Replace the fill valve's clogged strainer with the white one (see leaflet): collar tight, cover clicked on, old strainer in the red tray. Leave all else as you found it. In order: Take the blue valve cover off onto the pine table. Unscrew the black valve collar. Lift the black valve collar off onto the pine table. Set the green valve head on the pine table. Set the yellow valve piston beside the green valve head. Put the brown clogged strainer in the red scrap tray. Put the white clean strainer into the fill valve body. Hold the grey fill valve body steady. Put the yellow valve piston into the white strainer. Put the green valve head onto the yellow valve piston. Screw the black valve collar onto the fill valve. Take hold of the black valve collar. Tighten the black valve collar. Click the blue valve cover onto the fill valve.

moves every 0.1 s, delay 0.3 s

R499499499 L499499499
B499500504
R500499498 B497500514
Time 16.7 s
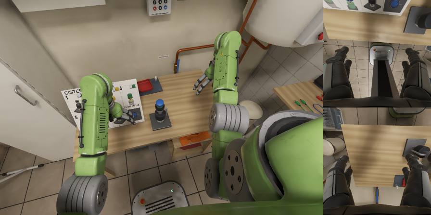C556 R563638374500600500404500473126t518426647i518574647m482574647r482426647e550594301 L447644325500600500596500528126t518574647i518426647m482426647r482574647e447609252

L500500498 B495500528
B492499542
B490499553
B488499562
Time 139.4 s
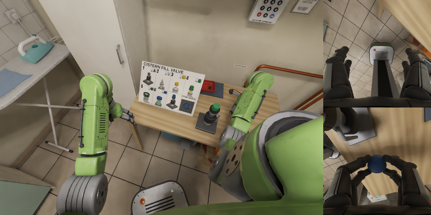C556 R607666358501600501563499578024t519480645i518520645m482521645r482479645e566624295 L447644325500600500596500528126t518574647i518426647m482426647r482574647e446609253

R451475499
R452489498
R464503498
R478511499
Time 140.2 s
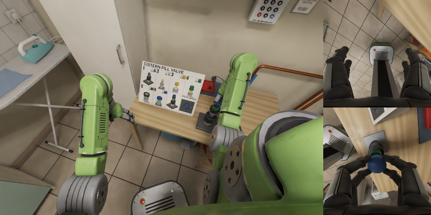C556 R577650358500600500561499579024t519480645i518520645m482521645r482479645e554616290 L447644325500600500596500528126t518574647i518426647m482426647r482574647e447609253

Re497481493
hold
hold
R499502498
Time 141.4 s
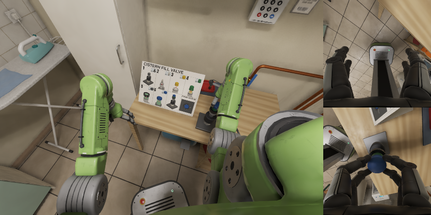C556 R577656358500600500561500579024t519480645i518520645m482521645r482479645e553618289 L447644325500600500596500528126t518574647i518426647m482426647r482574647e447609253

R499516498
R500517499
R500514499
R500508498
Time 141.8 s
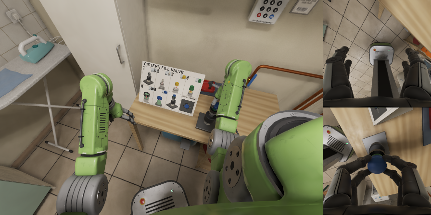C556 R577657359500600502561498579023t519481644i518520645m482521645r482480645e554620290 L447644326500600500596500528126t518574647i518426647m482426647r482574647e447609254

R500500498
R500496499e499491498 Le500501500
R500493498
R499492497
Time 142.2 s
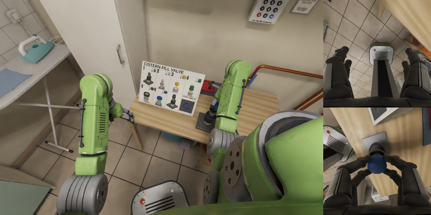C556 R577657358500600501561499579023t519481645i518520645m482520645r482479645e553619289 L447644325500600500596500528126t518574647i518426647m482426647r482574647e447609253

hold
R499493498
hold
Rt499512496i500481493m500481493r500519493
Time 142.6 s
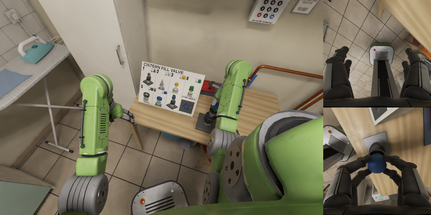C556 R576657357500600500561500579024t520481645i518520645m482521645r482479645e552618287 L447645324500600500596500528126t518574647i518426647m482426647r482574647e446610252

R499495498t500504499i500493498m500493498r500507498
R499496498t500499500i500501500m500501500r500499500
Ri500501500m500501500
Rt500498500i500501500m500501500r500499500
Ri500501500m500501500r500498500
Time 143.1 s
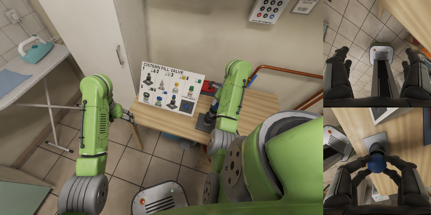C556 R576657357500600500561500579025t520480645i518520645m482521645r482479646e552618287 L447645324500600500596500528126t518574647i518426647m482426647r482574647e446610252

R500498499t499494500i500505500m500505500r500494500
R500494499t499486500i500513500m500513500r500486500
R499488498t499481500i500519500m500519500r500482500
R499483497t499480500i500520500m500520500r500481500
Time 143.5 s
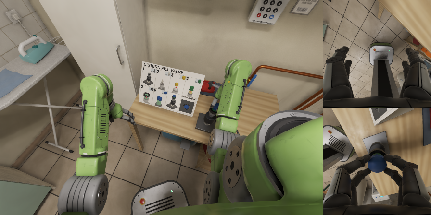C556 R577656358500600500561500579031t520477646i518524646m482524646r482476646e553618288 L447645325500600500596500528126t518574647i518426647m482426647r482574647e447610253

R498480496t500487500
R497477491t500493500i500508500m500507500r500492500
R495477485
R494482484
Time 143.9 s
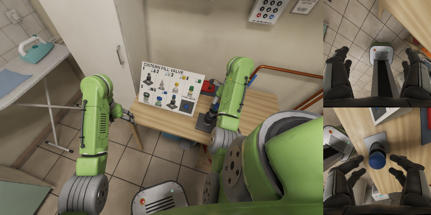C556 R577651357500600500561500579071t519456646i518543646m482543646r482457646e553613288 L447645325500600500596500528126t518574647i518426647m482426647r482574647e447610253

R495488486t500500501
R497494492
R499498497
hold
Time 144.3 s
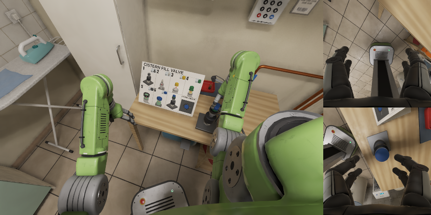C556 R575643352500600501561499579080t519452646i518548646m482547646r482452646e551608284 L447645325500600500596500528126t518574647i518426647m482426647r482574647e447610253

hold
hold
hold
hold
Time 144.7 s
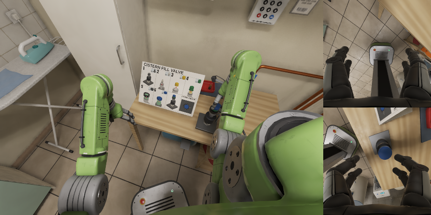C556 R574642351500600500561500579080t519452647i518548646m482547646r482452646e551607283 L447645325500600500596500528126t518574647i518426647m482426647r482574647e447610253

R499499497
hold
R500500499
hold
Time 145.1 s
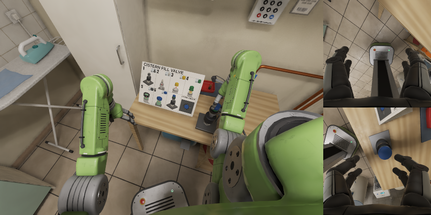C556 R574642351500600500561500579080t519452647i518548646m482547646r482452646e551607283 L447645325500600500596500528126t518574647i518426647m482426647r482574647e447610253

hold
hold
hold
hold
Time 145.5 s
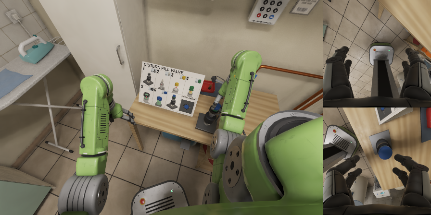C556 R574642351500600500561500579080t519452647i518548646m482547646r482452646e551607283 L447645325500600500596500528126t518574647i518426647m482426647r482574647e447610253

hold
hold
hold
hold
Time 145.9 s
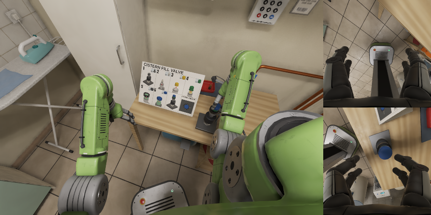C556 R574642351500600500561500579080t519452647i518548646m482547646r482452646e551607283 L447645325500600500596500528126t518574647i518426647m482426647r482574647e447610253

hold
hold
hold
hold
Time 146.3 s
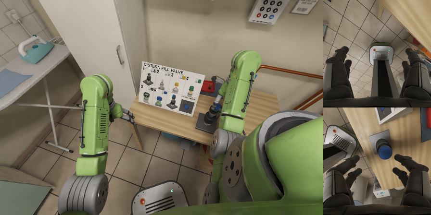C556 R574642351500600500561500579080t519452647i518548646m482547646r482452646e551607283 L447645325500600500596500528126t518574647i518426647m482426647r482574647e447610253

done
